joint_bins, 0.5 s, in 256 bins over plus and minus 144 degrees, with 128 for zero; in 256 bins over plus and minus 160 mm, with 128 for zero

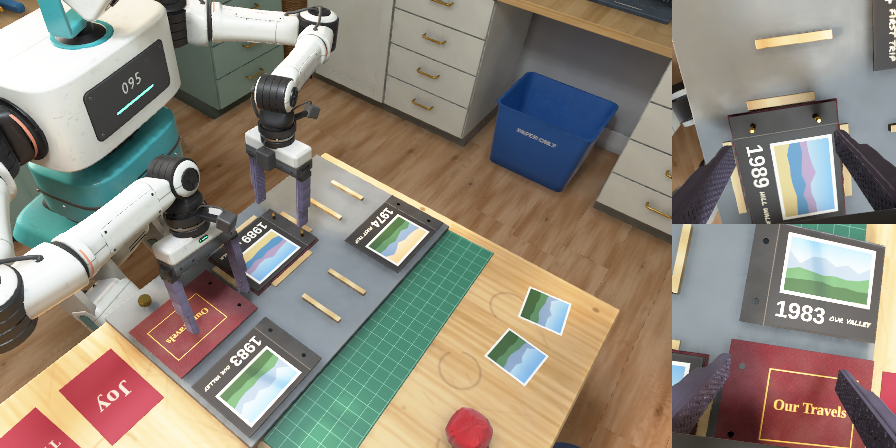R joints 93 43 -97 130 -106 93 -79, 391 -180 82, 25 -15 -96, -25 -96 8, 110. L joints 83 32 -82 116 -94 91 -21, 385 73 92, 3 -8 -100, 97 -25 5, 104. Torso joints 301. Base. Camera 774 -610 880, -25 64 -73, 92 39 3

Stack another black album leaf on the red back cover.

128 134 130 114 128 121 109 234 127 117 130 124 128 124 135 207 128 128 128 128
